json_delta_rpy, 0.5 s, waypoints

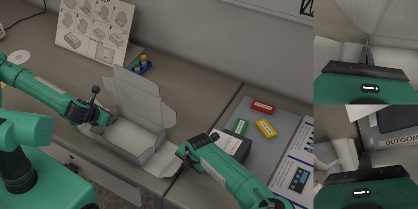R 524 -185 19, 17 32 -93, 0 -94 -33, 0. L 546 187 37, 71 -4 -70, -6 -100 0, 2. Base. Camera -154 -634 1177, 53 45 -72, 60 -80 -5

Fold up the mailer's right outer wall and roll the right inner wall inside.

{"right": {"position": {"x": 2.1, "y": 24.6, "z": 35.1}, "rotation": {"roll": 10.8, "pitch": -2.3, "yaw": -1.1}, "grip": 0.51}, "left": {"position": {"x": 0.6, "y": -0.9, "z": -7.1}, "rotation": {"roll": -0.3, "pitch": 0.7, "yaw": -0.3}, "grip": 0.00}}
